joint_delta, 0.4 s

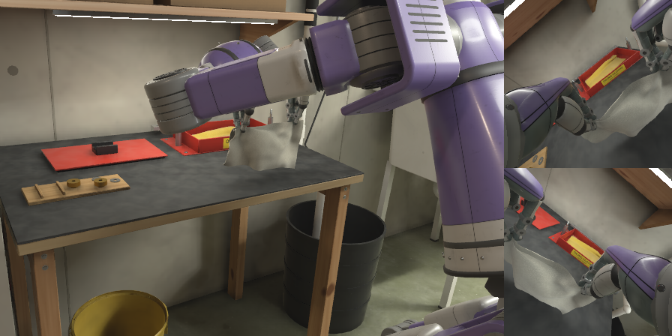R joints 103 38 -80 118 34 -82 73, 542 -57 142, 13 2 -99, 99 10 13, 0, tips 15 41 125, 25 49 125, 3 48 126, -10 44 55. L joints 91 45 -66 121 34 -81 63, 540 111 141, 12 -2 -99, -99 10 -13, 0, tips 15 -34 125, 22 -46 124, 7 -46 125, -10 -43 56. Torso joints 360. Base. Camera -403 722 433, 77 -54 -34, -55 -83 7

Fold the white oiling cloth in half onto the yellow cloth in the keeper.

R516500494498508502503500t503524490i496490496m502489494r500500500 L508498504499504495496500t502476491i498508496m497509494r500501501 T499
